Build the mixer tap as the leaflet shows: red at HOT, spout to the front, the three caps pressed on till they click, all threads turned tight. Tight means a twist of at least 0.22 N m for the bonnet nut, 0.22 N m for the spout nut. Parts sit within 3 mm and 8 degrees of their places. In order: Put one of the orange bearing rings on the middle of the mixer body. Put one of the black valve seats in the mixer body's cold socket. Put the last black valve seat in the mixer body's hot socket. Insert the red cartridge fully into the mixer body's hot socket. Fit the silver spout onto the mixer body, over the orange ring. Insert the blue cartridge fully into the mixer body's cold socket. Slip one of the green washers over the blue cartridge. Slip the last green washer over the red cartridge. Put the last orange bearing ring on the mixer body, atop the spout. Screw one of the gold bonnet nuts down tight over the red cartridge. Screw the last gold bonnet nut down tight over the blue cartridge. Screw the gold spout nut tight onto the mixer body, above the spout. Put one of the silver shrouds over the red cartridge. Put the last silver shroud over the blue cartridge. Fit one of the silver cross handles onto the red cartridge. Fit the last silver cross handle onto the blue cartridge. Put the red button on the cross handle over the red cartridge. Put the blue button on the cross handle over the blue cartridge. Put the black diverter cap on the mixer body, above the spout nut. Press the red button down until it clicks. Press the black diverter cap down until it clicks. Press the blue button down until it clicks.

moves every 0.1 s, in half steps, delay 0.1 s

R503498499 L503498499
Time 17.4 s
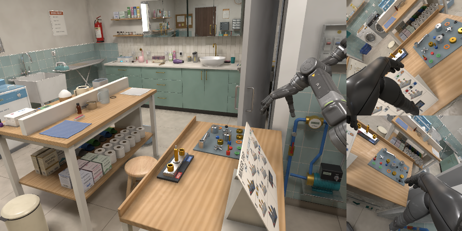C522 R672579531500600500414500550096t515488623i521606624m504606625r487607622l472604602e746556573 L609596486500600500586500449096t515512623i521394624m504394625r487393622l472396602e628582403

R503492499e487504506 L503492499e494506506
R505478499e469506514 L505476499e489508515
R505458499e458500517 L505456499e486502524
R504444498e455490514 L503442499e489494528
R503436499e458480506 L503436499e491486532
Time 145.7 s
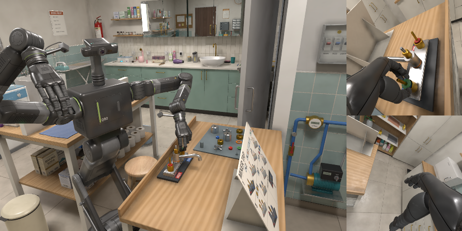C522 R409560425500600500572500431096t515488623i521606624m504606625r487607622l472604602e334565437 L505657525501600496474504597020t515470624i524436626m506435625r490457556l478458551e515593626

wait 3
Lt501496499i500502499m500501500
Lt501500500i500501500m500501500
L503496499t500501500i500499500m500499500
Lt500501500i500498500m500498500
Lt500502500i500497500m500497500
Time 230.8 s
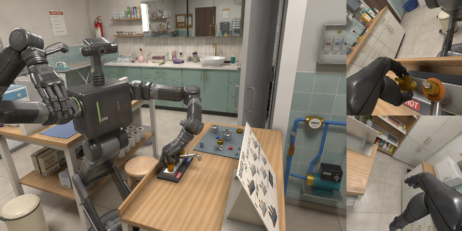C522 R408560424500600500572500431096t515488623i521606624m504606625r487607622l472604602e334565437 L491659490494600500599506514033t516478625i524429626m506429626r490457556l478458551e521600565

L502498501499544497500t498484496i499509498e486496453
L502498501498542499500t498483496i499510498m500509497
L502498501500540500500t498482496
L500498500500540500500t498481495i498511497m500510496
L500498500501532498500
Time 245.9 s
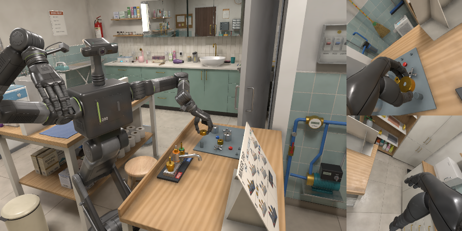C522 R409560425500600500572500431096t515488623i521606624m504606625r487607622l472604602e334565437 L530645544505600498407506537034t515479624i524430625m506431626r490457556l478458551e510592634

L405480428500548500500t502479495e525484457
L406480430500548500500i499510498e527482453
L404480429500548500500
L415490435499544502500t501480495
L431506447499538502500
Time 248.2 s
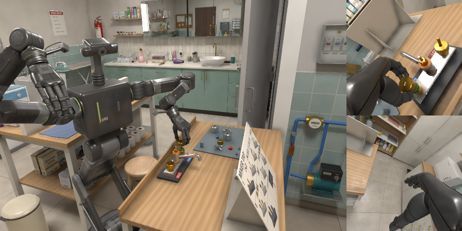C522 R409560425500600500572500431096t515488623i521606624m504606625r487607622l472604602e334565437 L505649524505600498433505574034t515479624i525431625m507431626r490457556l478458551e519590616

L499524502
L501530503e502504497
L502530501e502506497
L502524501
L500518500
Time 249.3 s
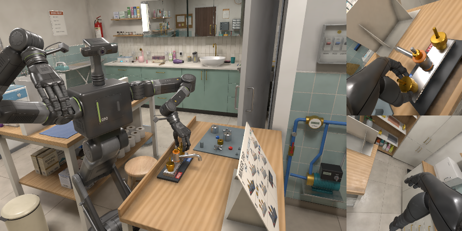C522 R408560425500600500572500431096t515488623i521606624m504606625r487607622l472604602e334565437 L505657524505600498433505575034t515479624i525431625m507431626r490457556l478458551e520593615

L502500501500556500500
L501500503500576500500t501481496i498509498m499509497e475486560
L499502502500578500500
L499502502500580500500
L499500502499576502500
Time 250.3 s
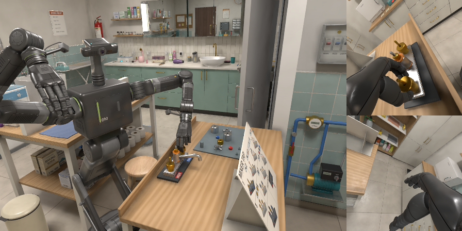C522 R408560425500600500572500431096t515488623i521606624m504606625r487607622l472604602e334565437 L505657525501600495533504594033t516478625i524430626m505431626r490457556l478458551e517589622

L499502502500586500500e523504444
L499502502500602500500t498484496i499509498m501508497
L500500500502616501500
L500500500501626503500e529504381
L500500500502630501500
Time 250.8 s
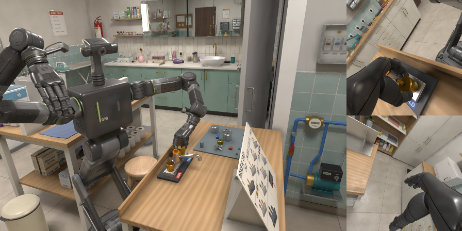C522 R409560425500600500572500431096t515488623i521606624m504606625r487607622l472604602e334565437 L505658525496600496594504533034t514479624i524430625m507430626r490457556l478458551e523590604

L499500502502630501500t500482496i499509498m499510497e513498372
L499500502502630501500t500480495i499510497
L499500502502630501500e496494385
L499500502501624498500m500510497
L499500502501608498500t501479495i498510498e489486422
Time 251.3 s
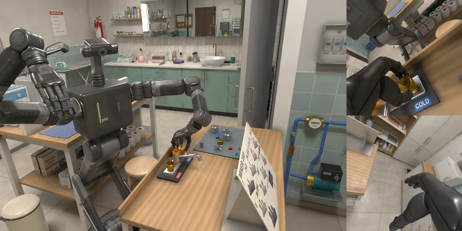C522 R409560424500600500572500431096t515488623i521606624m504606625r487607622l472604602e334565437 L505658525495600501577505436033t514479624i524430625m506431626r490457556l478458551e524589578

L499500502503586499500t501478494m500511496
L499500502503552499500
Lt500478494i499511497
L500500504
hold
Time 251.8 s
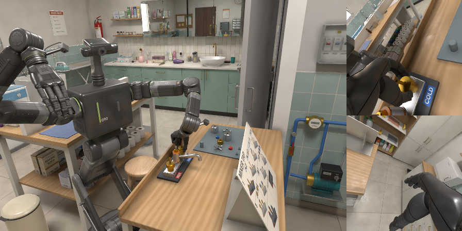C522 R409560424500600500572500431096t515488623i521606624m504606625r487607622l472604602e334565437 L505658525496600504547505412033t515478624i524430625m506431625r490457556l478458551e523588571

Lt500480495i498510498m500510497
Lt500490498i499504499m500505499
L498498503t501500500i500499500m500499500
Lt500501500
Lt500501500i500498500m500498500
L501498503t500501500i500498500m500498500
Lt500502500i500496500m500496500
L501498503500484500500t500506500i500493500m500492500r500502503l500501501
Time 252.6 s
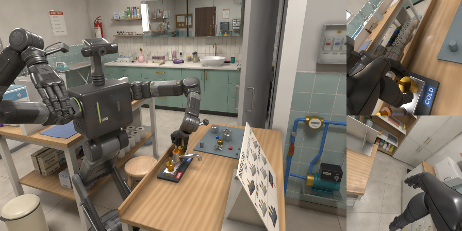C522 R409560424500600500572500431096t515488623i521606624m504606625r487607622l472604602e334565437 L505658525496600504547505412039t515482624i524428625m506428626r490457556l478458551e523588571

L499498502500458500500r500502506l501502505
L499498502500426500500t500502500r500502506l500501504e507502543
L501500503498400499500i499498500r500500503l500501503
L501498503498384499500r500500502l500500502
L501498503500380500500r500500502e505506604
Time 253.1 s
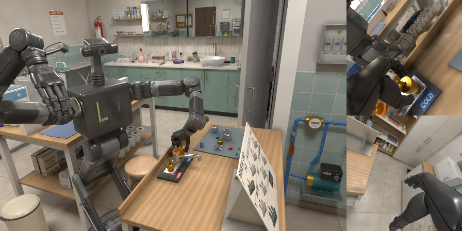C522 R409560424500600500572500431096t515488623i521606624m504606625r487607622l472604602e334565437 L505658525495600501588505454050t515486624i524421625m506421626r490459562l478460555e524590582

L499498502499378502500r500501503l500500502
L499498502498380499500r500500502e491496617
L499498502498380499500r500500502l500500502
L499496502498378499500l501501502
L499500502497384501500e473496604
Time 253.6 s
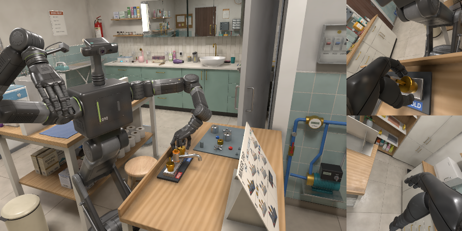C522 R409560425500600500572500431096t515488623i521606624m504606625r487607622l472604602e333565437 L505658525497600497588504548050t515486624i523421625m506421626r490460565l478461558e522590608

L500498500498392499500
L500498500498402499500
L498498499500414500500
L498498499499424502500
L498498499499430502500
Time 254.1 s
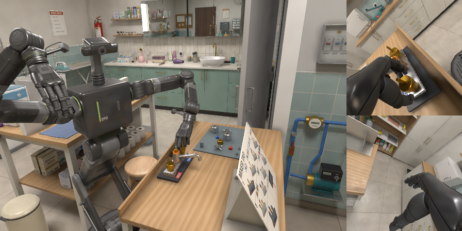C522 R409560425500600500572500431096t515488623i521606624m504606625r487607622l472604602e333565437 L505658525500600496534504594050t515486624i523421625m506421626r491460566l479461559e516588623

L500498500500432500500
L500498500500432500500
L501498498500430500500
L501500498498426499500
L501500498499416497500
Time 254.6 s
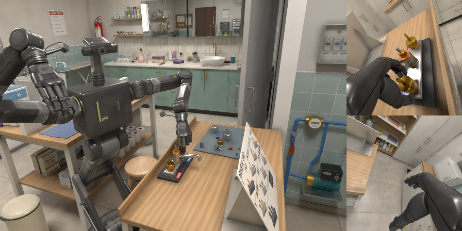C522 R409560425500600500572500431096t515488623i521606624m504606625r487607622l472604602e333565437 L505658525502600496480504598050t515486624i523421625m506421626r491460566l479461559e516590624

L503498499499406497500e531500430
L504496498500394500500
L504498498500386500500
L504498498500380500500e531504345
L503500499501378498500
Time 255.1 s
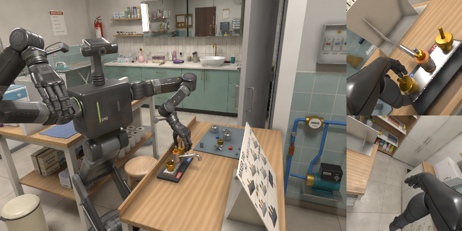C522 R409560425500600500572500431096t515488623i521606624m504606625r487607622l472604602e334565437 L505658525505600499415505553050t515486624i523421625m506421626r491460566l479461559e523591600

L502498501501390498500e507496363
L499500502503410499500e495476387
L501498503503440499500e493464424
L501498503503470499500
hold
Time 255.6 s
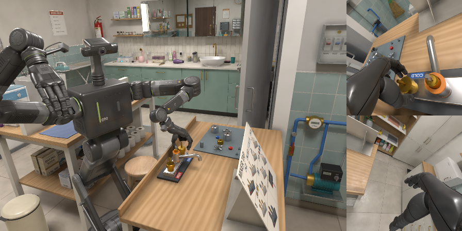C522 R409560424500600500572500431096t515488623i521606624m504606625r487607622l472604602e334565437 L506658525505600502402505483050t515486624i523421625m506421626r491460566l479461559e524588578

hold
hold
L497500501497500501500t500496500i500504500m501504500
L495502501t500490500i500509500m501510500
L495502501497500501500t501494499i500502500m500503499
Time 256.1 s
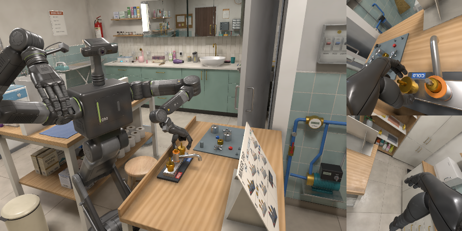C522 R409560424500600500572500431096t515488623i521606624m504606625r487607622l472604602e334565437 L505658525505600502402505481046t515484624i523423625m506423626r491460566l479461559e524588578

Lt502478495i499510498m499510496r500500498l500499499
Lt500501500i500503500m500501500r499500500l500500501
Lt500501500i500499500m500500501l500500501
Lt501481496i499509499m500509498r500500499l500500499
Lt504461485i498518495m499519493r500500497l501500497
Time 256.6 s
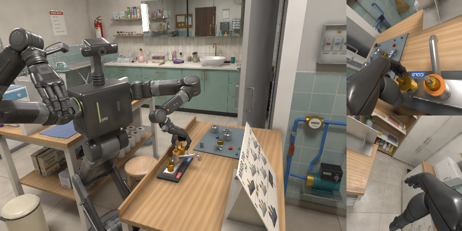C522 R409560424500600500572500431096t515488623i521606624m504606625r487607622l472604602e334565437 L505658525505600501402505481034t515477624i523428625m506428625r490460565l479461559e524588578

Lt506452476i498524492m499524489
L501500503500504500500t505455479i498522493m499522490r500500497l501499497
L502500504500526500500t505457480i498523493m500523490r500500497
L502500504500554500500t504461484i498521494m500521492l500500498
L502500504499586502500t503466487i498517495m500518493r500500497l500500498e501482591
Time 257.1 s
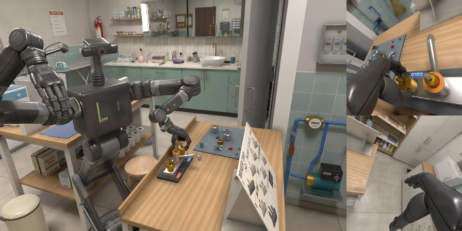C522 R408560424500600500572500431096t515488623i521606624m504606625r487607622l472604602e334565437 L505658525505600501400505503032t515476624i525429625m506428625r490460560l479460555e524587582

L502500504499608502500t502472491i498513497m499514495l500500498
L502500504500618500500t501479494i498510498m500511497r500499497l500499498
L502500504498620499500t501484496i499508499m500509498l500499498e471500656
L501500503498616499500t501486497i499507499m500508498
L501502503499610502500t501483495i499508498m500509497r500499499l500499499
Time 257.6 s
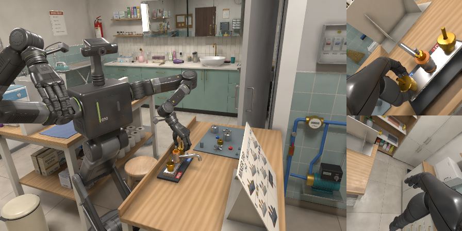C522 R409560425500600500572500431096t515488623i521606624m504606625r487607622l472604602e333565437 L505658525503600497442504582034t516477624i524428625m506428625r490459557l478459552e520585613

L502502501499598502500t501479495i498510498m500511497l500499499e469492574
L500500500499580502500t501475493i498513497m499513496r500499499
L500500500499564502500t502469489i498516496m499516494r499498499
L500500500499560502500
L502500501499558502500t502470490e499488497
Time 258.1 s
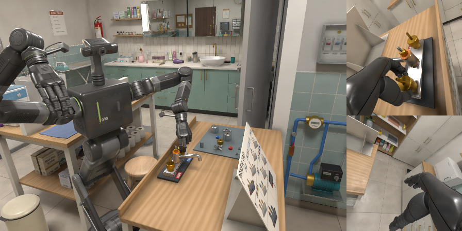C522 R409560425500600500572500431096t515488623i521606624m504606625r487607622l472604602e334565437 L505658525500600496499504600032t515476624i523429625m506428625r490457556l478458551e515582623

L503500499500558500500e504506493
L503500499500558500500e506524497
L500500500498558499500t502473491i499514496m500514495
L502500501500566500500t501476492i499512497m500513496e514538480
L501500498500584500500t501477493i499511497m500512496
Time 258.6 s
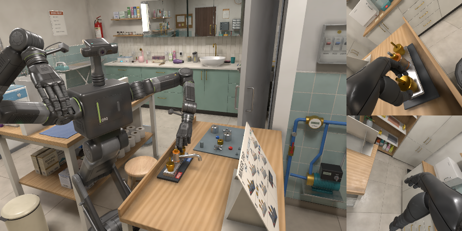C522 R408560425500600500572500431096t515488623i521606624m504606625r487607622l472604602e334565437 L505658525498600497546503589033t515476624i524429625m506428625r490457556l478458551e517586621

L501500498499600502500
L501500498499612502500t501478494
L500500500499618502500t501477493
L498500499500622500500e523502387
L498500499500622500500t501475493i498512498m500513496
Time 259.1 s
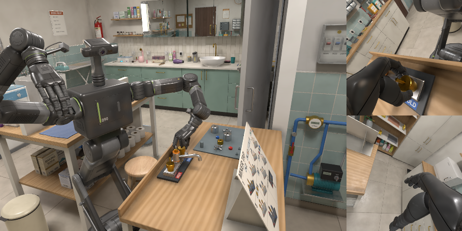C522 R409560425500600500572500431096t515488623i521606624m504606625r487607622l472604602e334565437 L505658525496600499598504517033t515476624i524429625m506428625r490457556l478458551e523591601

L498500499500624500500t502473491i498513497
L498500499500622500500t502472491m500514495e501496385
L498500499500622500500e494484390
L497500501501618498500t501473492m500513496
L497500501501602498500e488484429
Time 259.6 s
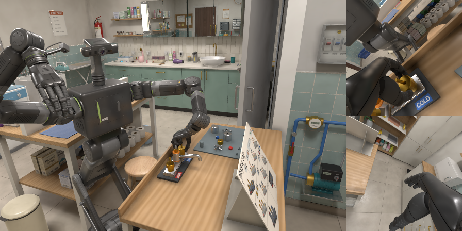C522 R409560424500600500572500431096t515488623i521606624m504606625r487607622l472604602e334565437 L505658524496600503576505435033t516477624i523429625m506429625r490457556l478458551e523589576

L499500502501580498500
L499500502501548498500t500474492i499512497m500512496
Lt499476493
Li499511497m500512496
Lt499477493
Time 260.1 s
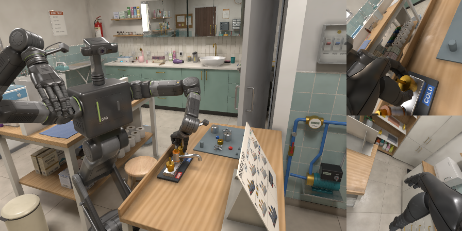C522 R409560424500600500572500431096t515488623i521606624m504606625r487607622l472604602e333565437 L505658524498600505547505412033t516477624i524429625m506429625r490457556l478458551e522588569

Lt499478494i498510498m500511497
Lt499489498i499505499m500505499
L500498504t500501500i500500501m499500500
Li500499500m500499500
Lt500501500i500499500m500498500
Lt500501500i500498500m500498500
Lt500502500i500497500m500497500
L501498503500484500500t499508500i500493500m500494500r500501502l500500502
L501498503500458500500t499507500i500495500r500502506l500501504e505500524
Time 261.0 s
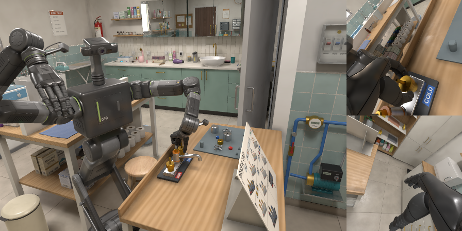C522 R409560424500600500572500431096t515488623i521606624m504606625r487607622l472604602e333565437 L505658524498600505549505413043t516482624i524424626m506424626r490457556l478458551e522587570

L501498503500426500500t499504500r500501504
L502500504498400499500r501503504l501502505e511506569
L502498504498386499500r501502504
L501498505498380499500e507504601
L500498504500378500500r500500502l500500502
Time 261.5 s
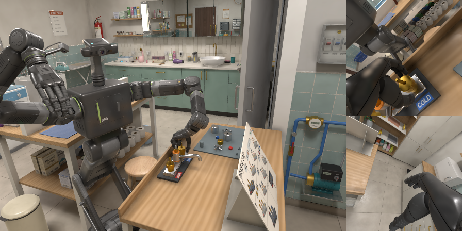C522 R409560424500600500572500431096t515488623i521606624m504606625r487607622l472604602e334565437 L505658524496600502593504462050t515486624i524421626m506420626r491461563l478461557e524589585

L500498504500378500500r499499501e494498616
L500500504497378501500r499499501
L499498502498380499500r500499501e478496619
L499498502498384499500r500500501
Re500502500 L499498502498392499500r500500501e471490592
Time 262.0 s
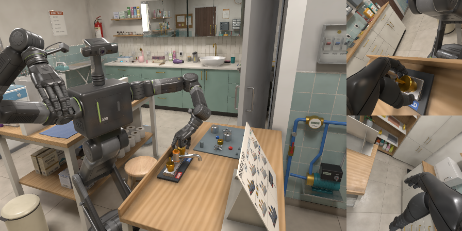C522 R409560425500600500572500431096t515488623i521606624m504606625r487607622l472604602e334565437 L505658525497600499583504556050t515486624i524421626m506420626r490460565l478460559e521589611

L498498503498402499500
L497496501498414499500
L497496501499424502500
L498498499499430502500
L498500499500434500500
